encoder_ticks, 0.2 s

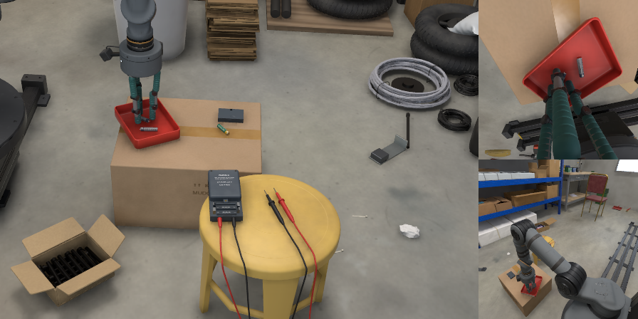R joints -28 21 57 123 2 1 -27, 495 106 221, 0 0 -100, 53 -85 0, 30. Torso joints 244. Base. Camera 735 -1348 1243, 1 78 -62, 100 3 5
1733,2291,2695,3442,2065,2054,1737,30,244,0,0,2048

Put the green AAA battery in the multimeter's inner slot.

1734,2291,2682,3450,2062,2060,1736,30,244,0,0,2048
